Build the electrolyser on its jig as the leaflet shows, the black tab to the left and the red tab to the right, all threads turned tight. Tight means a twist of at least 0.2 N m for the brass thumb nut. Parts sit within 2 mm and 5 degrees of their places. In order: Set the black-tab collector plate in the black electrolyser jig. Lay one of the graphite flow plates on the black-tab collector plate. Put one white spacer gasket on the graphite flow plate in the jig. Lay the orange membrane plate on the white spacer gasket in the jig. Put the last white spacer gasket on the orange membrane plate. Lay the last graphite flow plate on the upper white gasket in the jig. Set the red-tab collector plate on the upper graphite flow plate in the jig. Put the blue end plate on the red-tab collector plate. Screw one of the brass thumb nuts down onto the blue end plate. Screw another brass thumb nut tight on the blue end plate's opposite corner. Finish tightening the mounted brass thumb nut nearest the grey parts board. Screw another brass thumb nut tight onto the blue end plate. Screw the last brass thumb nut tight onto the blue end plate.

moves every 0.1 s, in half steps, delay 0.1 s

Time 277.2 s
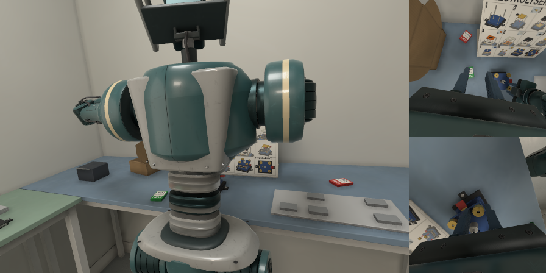C512 R503588460500600500436500423033e574519440 L465534498526588540584500446036e382513460

R500500500500500500482
hold
hold
hold
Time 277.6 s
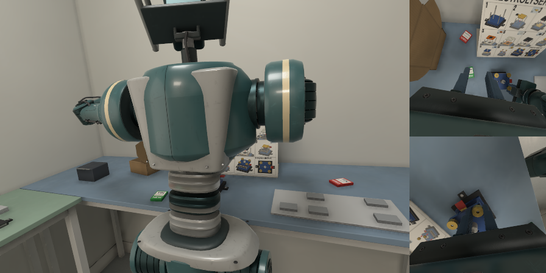C512 R503588459500600500436500423024e574519440 L465534498526588540584500446036e382513460

R503500504500508500500
R503500504500544500500
R503500504500584500500
R503500504500606500500
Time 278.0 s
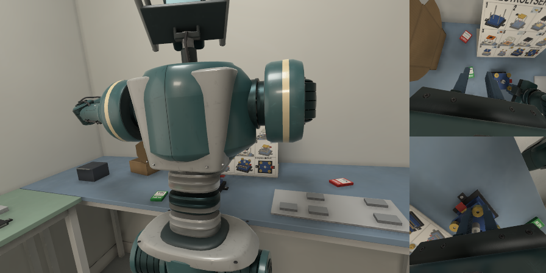C512 R503588459500600500422500437023e574519440 L465534498526588540584500446036e382513460

R503500504501612498500
R503500504501612498500
R503500504501612498500
R503500504501612498500
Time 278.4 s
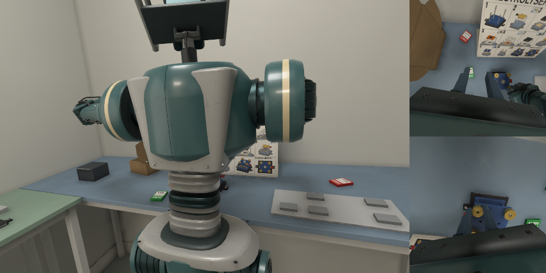C512 R502588459500600500400500509023e574521440 L465534498526588540584500446036e382513460

R503500504501612498500
R504500502501612498500
R504500502501612498500e502520496
R504500502499612497500
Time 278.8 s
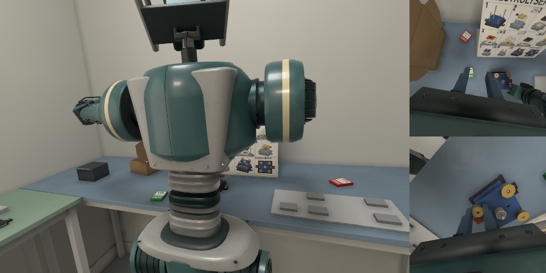C512 R502588459499600500436500577023e575524439 L465534498526588540584500446036e382513460

R504500502498612499500
R504500502498612499500
R504500502499612497500
R504500502499610497500
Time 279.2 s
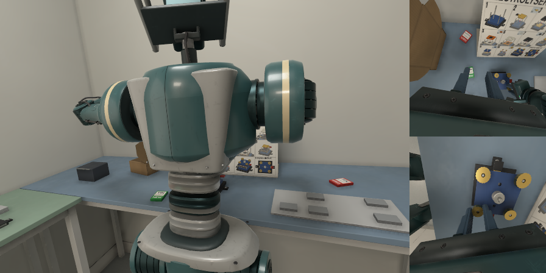C512 R502588459499600500510500599023e575528438 L465534498526588540584500446036e383513460

R504500502498610499500
R504500502500612500500
R503500499500612500500
R503498499500610500500
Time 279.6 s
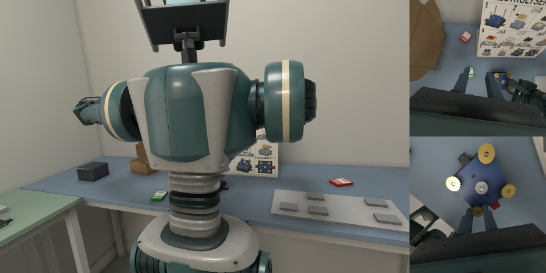C512 R502588460499600500578500563023e575531437 L465534498526588540584500446036e383513460

R503498499500610500500e497526492
R502498501498610499500
R502498501498610499500
R500498500500610500500
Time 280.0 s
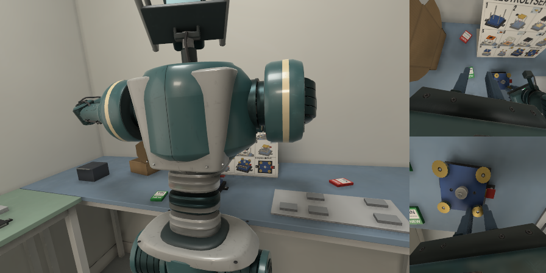C512 R503588460499600500599501490023e575536436 L465534498526588540584500446036e383513460

R500498500500610500500
R500498500500610500500
R500498500500610500500
R500498500500610500500
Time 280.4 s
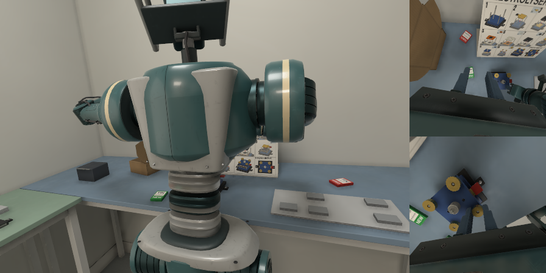C512 R503588460499600500563501422023e574541434 L465534498526588540584500446036e382513460

R500498500498602499500
R500498500498566499500
R499498502500526500500
hold
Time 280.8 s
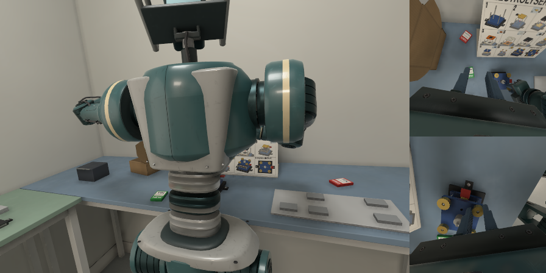C512 R503588459500600500509500400023e572546433 L465534498526588540584500446036e382513460

R499498502500500500500
R499498502500500500510
hold
hold
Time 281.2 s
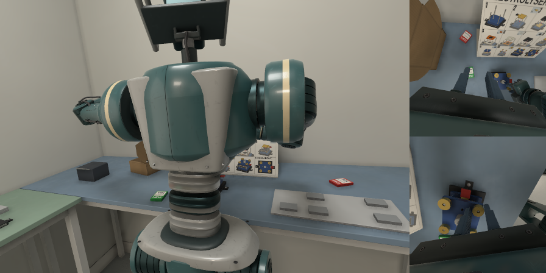C512 R503588460500600500508500400033e572546433 L465534498526588540584500446036e382513460

hold
R501500498500492500500
R501500498500456500500
R500500500500416500500
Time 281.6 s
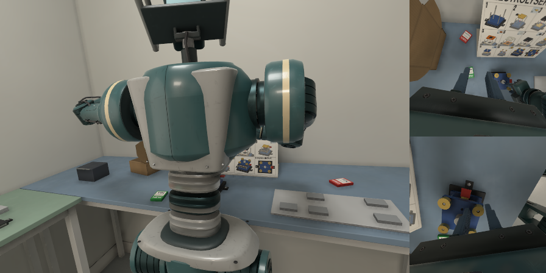C512 R503588460500600500514500401033e572546433 L465534498526588540584500446036e382513460

R500500500500396500500
R500502500500392500500
R500500500500390500500
R502500501500390500500
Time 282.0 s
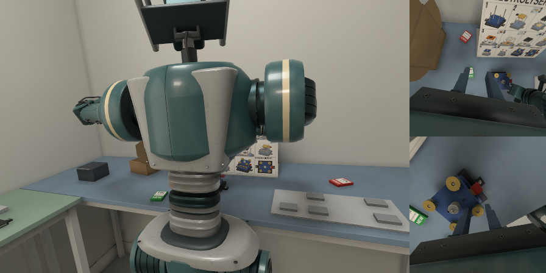C512 R503588460500600500576500436033e574541435 L465534498526588540584500446036e382513460

R500500500500390500500
R500500500500390500500
R500500500500390500500
R500500500500392500500
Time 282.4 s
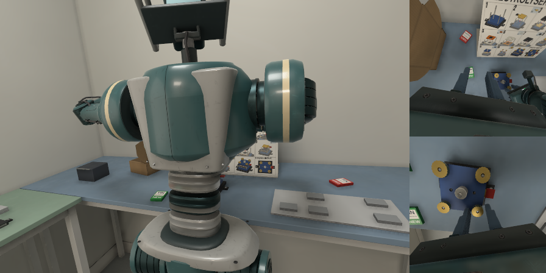C512 R503588460500600500600500509033e574535436 L465534498526588540584500446036e382513460

R500500500500392500500
R500500500499390502500
R500500500499390502500
R503500499500390500500
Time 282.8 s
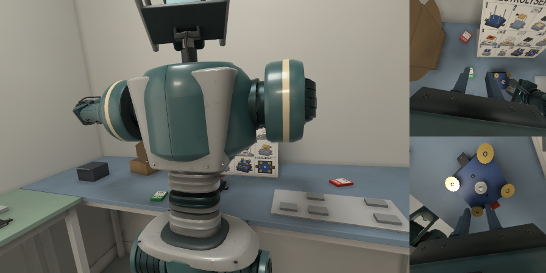C512 R503588460500600500564500577033e575531438 L465534498526588540584500446036e382513460

R500498500500390500500
R500500500500390500500
R500500500500390500500
R500500500500390500500
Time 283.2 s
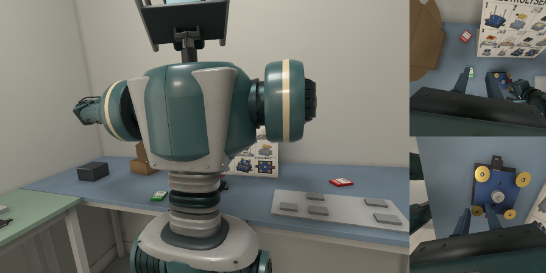C512 R503588460500600500491500600033e575527438 L465534498526588540584500446036e382513460

R500500500499390502500
R500498500499392502500
R502500501500392500500
R500500500500390500500
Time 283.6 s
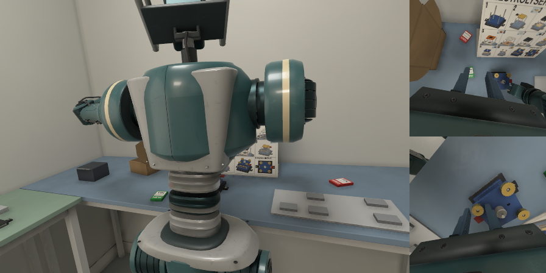C512 R503588460500600500424500565033e575524439 L465534498526588540584500446036e382513460

R500500500500390500500
R500500500500390500500
R500500500500390500500
R500500500500390500500
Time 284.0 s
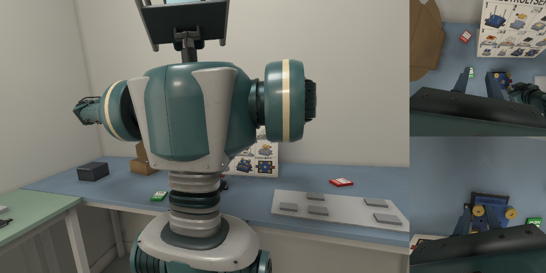C512 R503588460500600500400500491033e575521439 L465534498526588540584500446036e382513460

R500500500500390500500
R500500500500398500500
R500500500500434500500
R500500500500474500500
